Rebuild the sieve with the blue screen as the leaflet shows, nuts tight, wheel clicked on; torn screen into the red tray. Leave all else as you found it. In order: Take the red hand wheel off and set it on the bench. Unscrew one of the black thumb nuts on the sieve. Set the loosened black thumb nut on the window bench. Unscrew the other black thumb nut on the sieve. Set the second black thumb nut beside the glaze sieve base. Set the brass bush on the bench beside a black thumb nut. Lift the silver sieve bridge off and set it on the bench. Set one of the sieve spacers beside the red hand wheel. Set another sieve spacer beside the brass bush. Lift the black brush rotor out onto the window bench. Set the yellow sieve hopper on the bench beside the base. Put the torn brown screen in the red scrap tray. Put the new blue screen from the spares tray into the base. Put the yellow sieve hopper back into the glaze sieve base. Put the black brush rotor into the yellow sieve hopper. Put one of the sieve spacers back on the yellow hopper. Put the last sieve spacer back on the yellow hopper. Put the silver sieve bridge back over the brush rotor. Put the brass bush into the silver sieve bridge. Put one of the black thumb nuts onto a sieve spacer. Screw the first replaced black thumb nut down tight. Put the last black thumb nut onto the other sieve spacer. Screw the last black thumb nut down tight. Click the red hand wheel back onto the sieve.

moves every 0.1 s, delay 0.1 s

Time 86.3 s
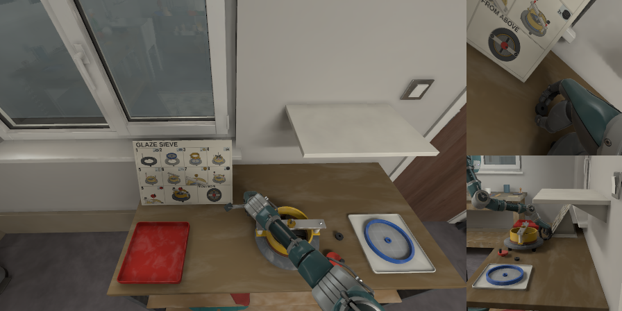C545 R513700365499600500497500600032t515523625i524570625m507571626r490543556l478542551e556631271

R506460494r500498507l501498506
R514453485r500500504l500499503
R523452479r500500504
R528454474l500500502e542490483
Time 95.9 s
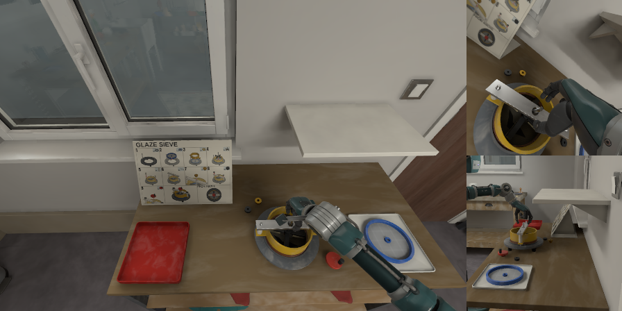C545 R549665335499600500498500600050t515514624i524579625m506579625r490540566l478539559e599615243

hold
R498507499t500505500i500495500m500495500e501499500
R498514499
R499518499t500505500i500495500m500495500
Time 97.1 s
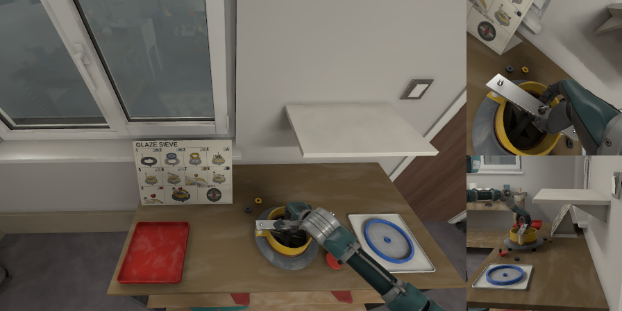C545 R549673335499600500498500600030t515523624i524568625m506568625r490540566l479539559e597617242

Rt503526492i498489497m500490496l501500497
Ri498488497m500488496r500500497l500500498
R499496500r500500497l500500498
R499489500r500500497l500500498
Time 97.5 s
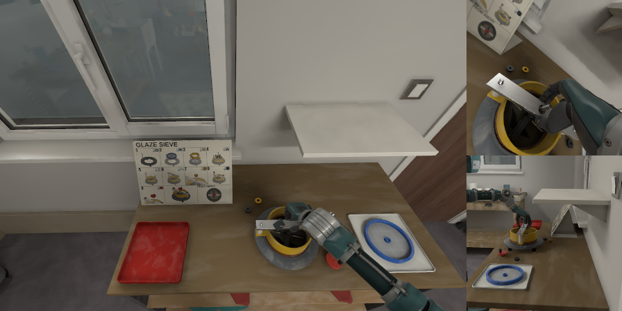C545 R549673335499600500498500600029t515525624i523568625m507568625r490540562l479540556e597617242

R499483500m499488496r500500497l501501498
R499480499
R499479499t502524493r500501497l500501498
R499479499
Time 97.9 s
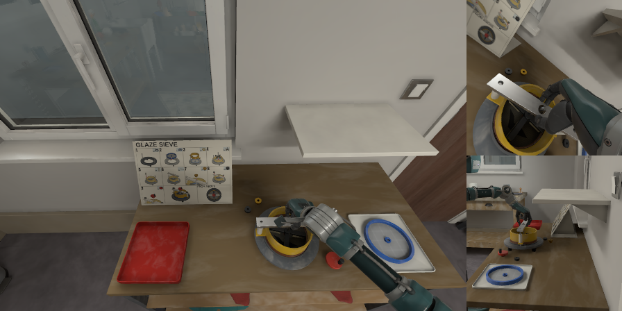C545 R549667335499600500498500600029t515525624i523568625m506568625r490540559l479540554e598616243

R499480499
R498482499r499501498l500501498
R499485499
R499490499
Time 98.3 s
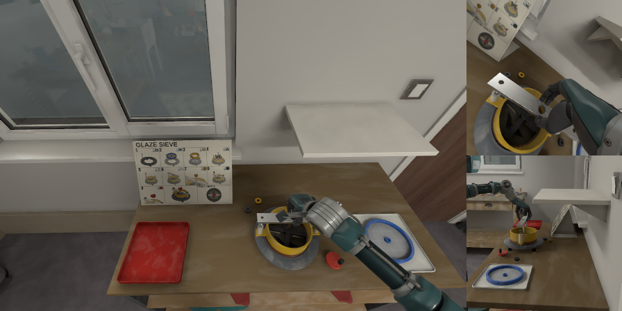C545 R549659335499600500498500600029t515525624i523568625m506568625r490542556l478542551e600613244

R499495499r500502499
hold
hold
hold
R499495499
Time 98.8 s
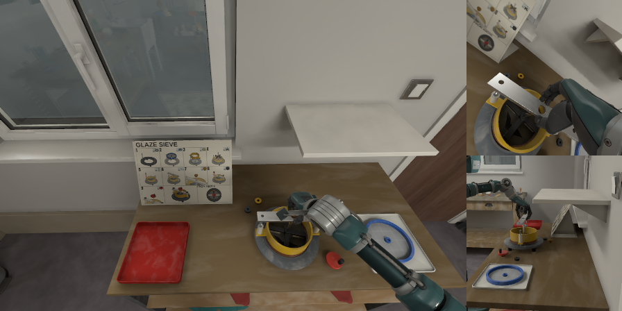C545 R549658335499600500498500600029t515525624i523568625m506568625r490543555l478542551e601613244

R497490498
R486483493
R472483487
R459495481500499500500
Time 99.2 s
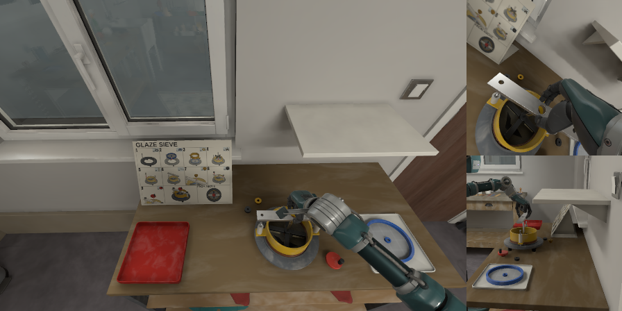C545 R547655334499600500498500600029t515525624i523568625m506568625r490543555l478542551e600613245

R453511479
R450521478500499499500
R450523478
R450522477e468523496
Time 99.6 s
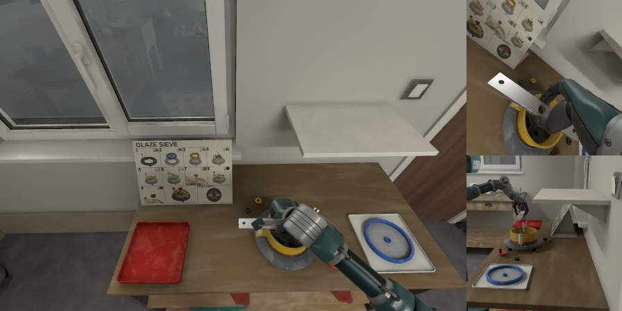C545 R530657327500600500497500600029t515525624i523568625m506568625r490543555l478542551e591622245

R451522477500499500500
R452522477
R452525478
R454529479500499500500
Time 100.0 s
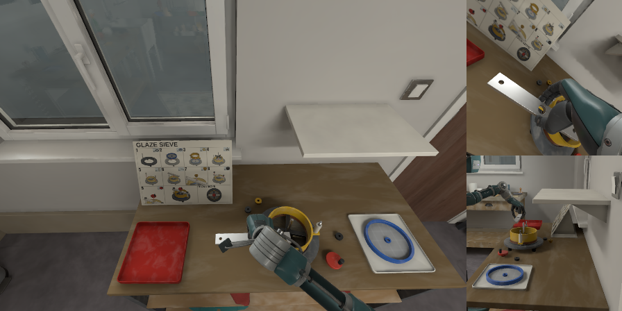C545 R508668317500600500496500600029t515525624i523568625m506568625r490543555l478542551e574633242

R457533481
R462538482e472511492
R466542484500499500500e475509493
R476547489e481506494
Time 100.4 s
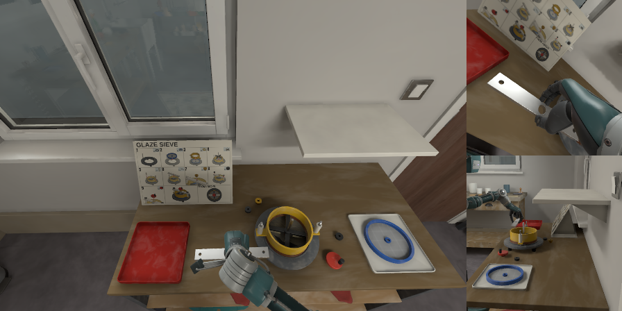C545 R492682310500600500496500600029t515525624i523568625m506568625r490543555l478542551e562638239

R486547493e486504496
R495538497500500500500
R499526498
R500514500
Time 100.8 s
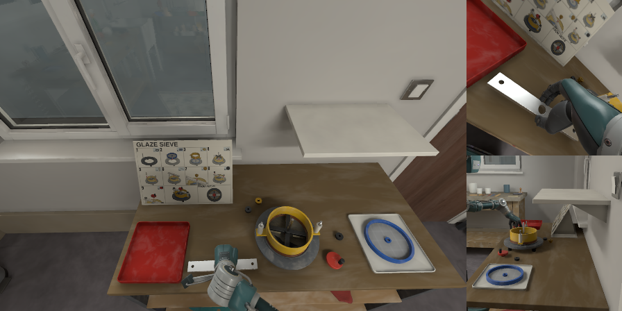C545 R487699307501600499495501600029t515525624i523568625m506568625r490543555l478542551e558639237

R500508499
hold
R500503499
hold
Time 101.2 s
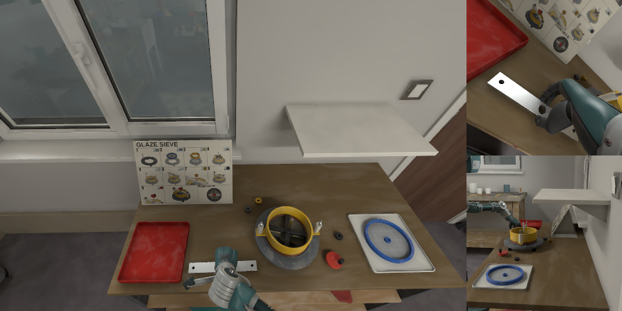C545 R487702308500600500495500600029t515524624i524568625m506567625r490543555l478542551e557639238

Rt501525493i500488497
hold
Rt500513497i500494498m500494498
Rt500501500i499500500m500499500
Rt500499500i499501500m500501500
R500502499t500499500i499502500m500502500
R500500499t500498500i499502500m500502500
Rt500498500i500503500m500503500
R501491499t501492500i500509500m500508500r500498504l500499503
R502476499i501509500m500509500
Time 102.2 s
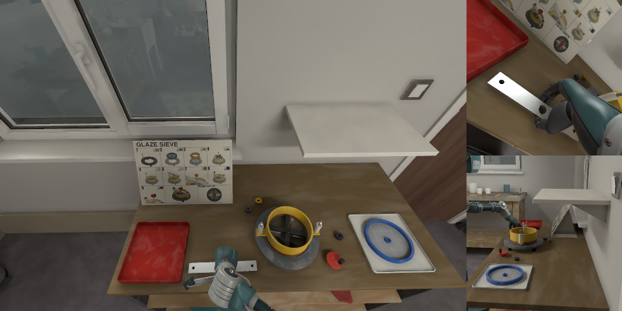C545 R487701307500600499495501600038t515519624i523573625m506573625r490543556l478542551e557639237

R509463502r500498507l501498506
R522459507t500498500r500500504l500499504e524493505
R535461511r500500503l500500503e534489507
R543465513r500500502l500500502e539485507
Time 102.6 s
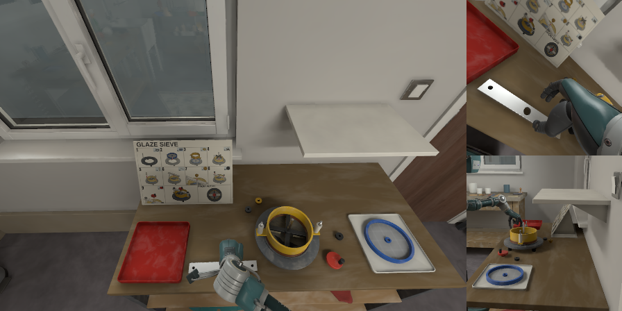C545 R494688310500600500495500600050t515514624i524579625m506579625r490541562l478540557e562638238

R536475510r500500502
R519487505r500500502
Rr500500502l500500501
hold
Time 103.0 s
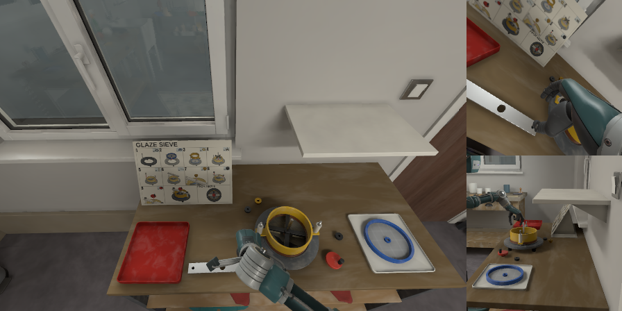C545 R505679313500600500495500600051t515514624i524579625m506579625r490541565l478540558e573634239

Rr500499501
Rl501499501
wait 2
R500501499500501500500
hold
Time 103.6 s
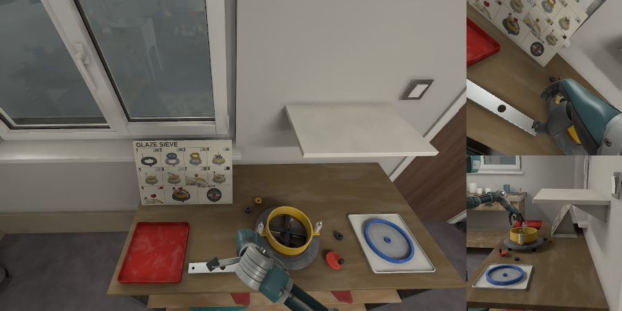C545 R505679313500600500495500600051t515514624i524579625m506579625r490540566l479539560e574634240

hold
hold
R517486505t500505500i500495500m500495500
R535472511
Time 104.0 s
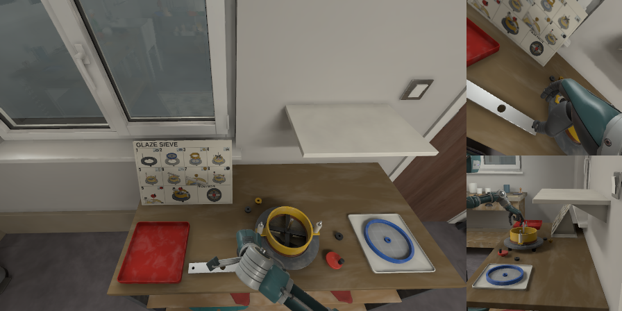C545 R507678313500600499496501600049t515515624i524579625m506578625r490540566l479539560e576633239

R548466515t500505500i500495500m500495500
R548469515t500504500i500496500m500497500e542472507
R548472515t500506500m500497500l500500499e542468506
R548473515t500501500m500499500l500501500e541465503
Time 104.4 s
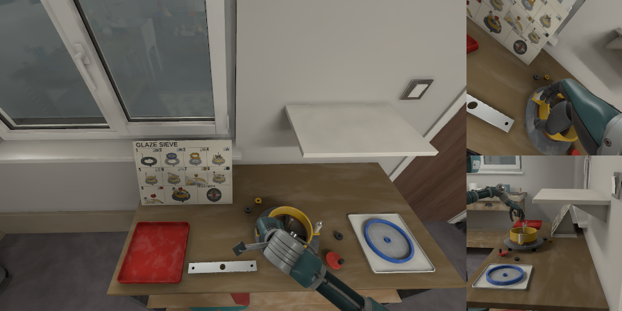C545 R524667319500600500496500600038t515520624i524573625m506573625r490540566l479539560e587626241

R549475515500501500500t500506499i500497500m500497499e539463500
R551478515t500499500i500500501m501500500
R553486515i500501500m500501500
R554495516m500501501l500499500
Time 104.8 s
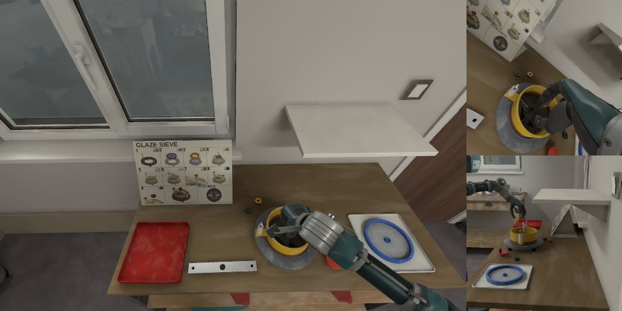C545 R547658326500600500496500600034t515523624i524572626m507572625r490540566l479540560e606607242

R554504516
R553511516501500501500
R549519514
R544525513
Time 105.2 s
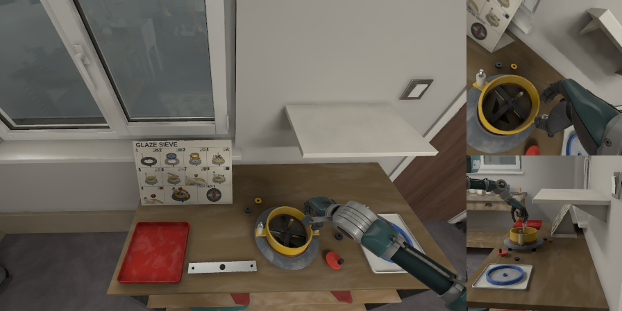C545 R566661332499600500496500600036t515521624i524573625m506572626r490540566l479539560e612597240

R528524508500501500500
R512519503
R500511499
R498505498
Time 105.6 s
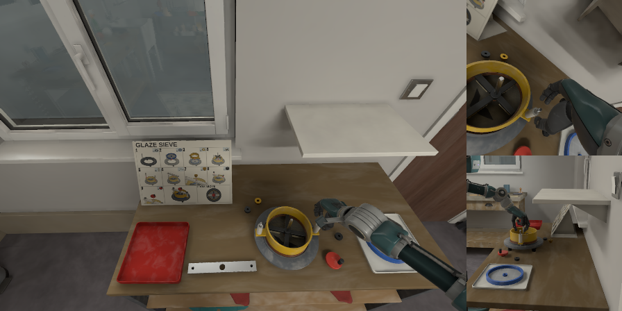C545 R576670335499600500497500600036t515521624i524573625m506572626r490540566l479539560e612597239

hold
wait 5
R498499499
hold
hold
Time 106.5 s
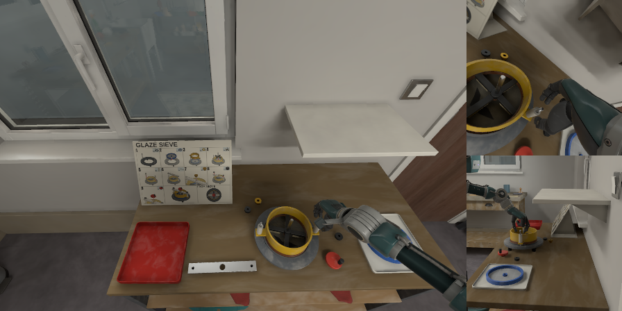C545 R576670335499600500497500600036t515521624i524573625m506572626r490540566l479539560e612597239

R499499499
hold
R499502499t500505500i500496500m500494500
R499509499
R499515499t500505500i500495500m500494500
R500517499t500504500i500496500m500494500
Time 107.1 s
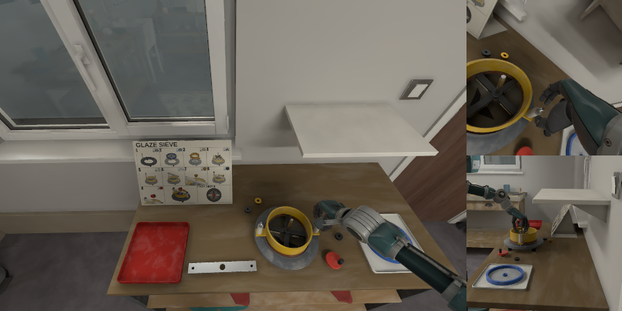C545 R576672335499600500497500600029t515525624i524570625m506568626r490540566l479539560e611598240

R500513499t500504500i500496500m500494500
R499507499t499504500i500496500m500494500
R499503499t499504500i500495500m500494500
Rt500504500i500495500m500494500
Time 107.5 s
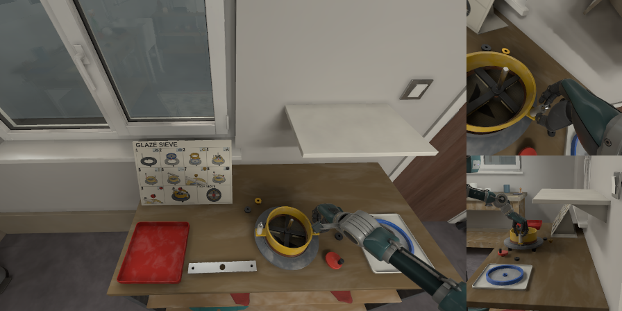C545 R576677335499600500497500600018t515529625i524564625m506561626r490540566l479539560e609602239

R499501499t500499500i500495500m500499499
R499501499i500495500
Rt500503499i500499500m500498499
Rt501509498i499499499m500495499l500500499
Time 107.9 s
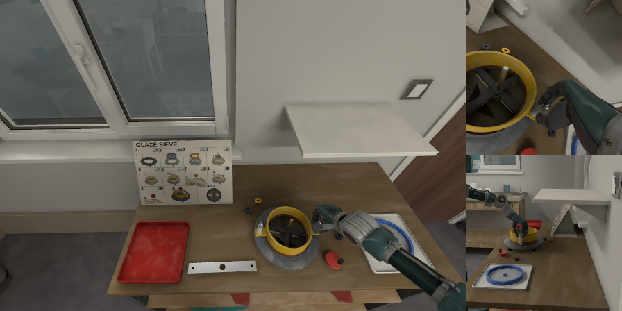C545 R576678335499600500497500600016t515529625i524560626m506559625r490540566l479539560e609602239

Rt501513497i499496498m500492498r500500497l501500497
R499500499i499495498
Rr500500497l501501497
R498498499m499493497r500500497l501501497
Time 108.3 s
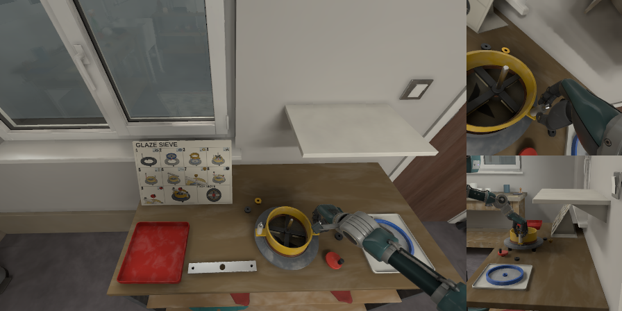C545 R576678335499600500497500600013t515531624i524560625m507558626r490540563l479539557e609602239

R498486499t501513497r500500497
R498472499t501513496i499494498m499492496r500500497l500500498
R499463499t501515496i499493498r500500497l500500498
R499463498l500500498
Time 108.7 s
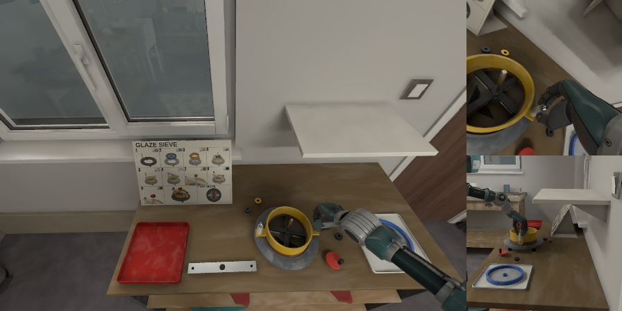C545 R576671335499600500497500600012t515531625i524560625m506557626r490540560l479540554e612597239

R499463499r500501498l500501498
R501465498m500492496
R511475494
R522490488t501515495r499501499l500501499
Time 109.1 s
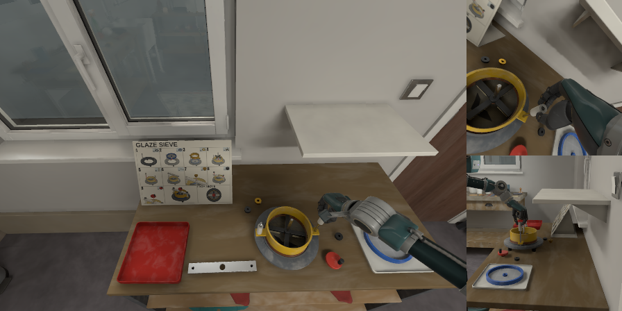C545 R576659335499600500497500600012t515531625i524560625m506557625r491541558l479540552e616589240

R530511485
R534528483
R535538482r500501499
R536539483
